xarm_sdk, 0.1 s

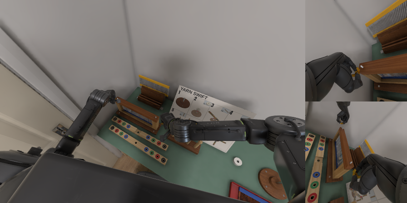R 406 15 196, 10 7 -99, 83 55 13, 3, tips 14 27 90, 15 48 92, 5 37 58, -8 35 52, -18 33 47. L 509 348 184, 8 4 -100, -96 -28 -9, 2, tips 14 -28 91, 15 -48 92, 6 -37 59, -8 -35 52, -18 -33 47. Base. Head 12 54. Camera 124 16 784, 57 12 -81, 21 -98 0
right.set_servo_cartesian([406.0, 15.1, 196.4, 172.8, 0.0, 123.5])
right.set_gripper_position(27)
right.move_thumb(14.4, 27.3, 90.3)
right.move_index(15.3, 48.1, 91.7)
right.move_middle(5.2, 36.7, 58.2)
right.move_ring(-8.2, 34.7, 51.7)
right.move_little(-17.5, 33.3, 47.0)
left.set_servo_cartesian([508.8, 348.2, 184.2, -175.0, 0.7, -73.8])
left.set_gripper_position(24)
left.move_thumb(14.5, -27.6, 90.5)
left.move_index(15.3, -48.1, 91.6)
left.move_middle(5.6, -36.9, 58.6)
left.move_ring(-8.4, -34.8, 51.7)
left.move_little(-17.6, -33.0, 47.2)
base.move(0.0, 0.0, 0.0)
head.move(12.0, 54.0)

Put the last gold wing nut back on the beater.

right.set_servo_cartesian([444.0, 54.4, 191.5, 178.1, 0.3, 121.5])
right.set_gripper_position(0)
right.move_thumb(14.5, 28.2, 90.3)
right.move_index(15.3, 46.3, 90.7)
right.move_middle(5.1, 36.8, 58.5)
right.move_ring(-8.3, 34.8, 51.2)
right.move_little(-18.1, 33.1, 46.4)
left.set_servo_cartesian([537.4, 348.6, 178.2, -179.4, 0.3, -77.0])
left.set_gripper_position(0)
left.move_thumb(14.7, -29.1, 89.2)
left.move_index(15.4, -45.5, 90.4)
left.move_middle(5.6, -37.0, 58.4)
left.move_ring(-8.5, -34.9, 51.3)
left.move_little(-17.6, -33.5, 46.9)
base.move(0.1, 0.2, 0.0)
